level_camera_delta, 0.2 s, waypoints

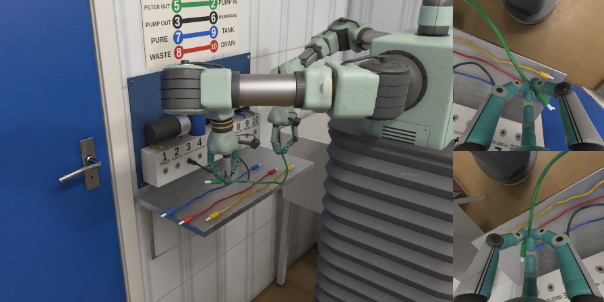R 173 518 1241, -3 100 -8, -99 -1 17, 1, tips 0 -10 146, 9 5 146, -1 6 142. L -4 518 1036, 6 100 4, 18 3 -98, 1, tips 0 11 146, 3 -5 144, -7 -4 145. Base. Camera 628, 0 39 92, 100 1 0

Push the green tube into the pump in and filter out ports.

R448495475498468502508t500518490i477487483m513487488 L484495516503541501509t500481489i483513486m520512485 B500500500
